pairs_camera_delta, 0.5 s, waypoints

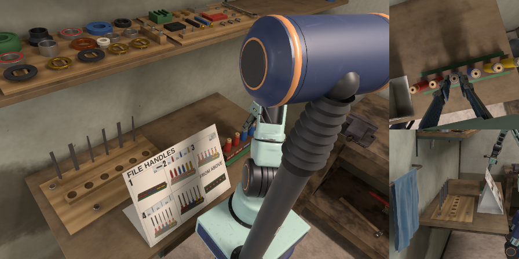R 251 -14 1281, -27 59 76, 73 -40 56, 24. Base. Camera 942, 9 -75 -65

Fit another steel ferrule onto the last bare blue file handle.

position x=-1 y=+5 z=+3 rotation rx=-0.5 ry=+0.0 rz=-0.2 grip=-24 | base forward=+0 left=+0 turn_left=+0.0
